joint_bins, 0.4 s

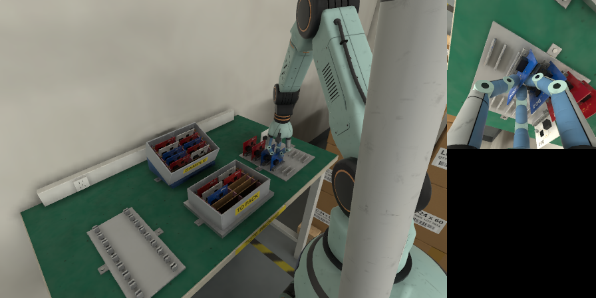R joints 38 32 108 9 33 -43, 355 -295 70, 0 -1 -100, 100 -3 0, 7, tips 0 -12 147, 10 6 147, -10 6 146. Torso joints 256. Base. Camera -73 442 627, 59 -59 -54, -71 -70 -1

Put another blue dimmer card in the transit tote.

128 128 128 128 128 128 0 128 132 126 123 125 125 133 125 125 128 128 128 128
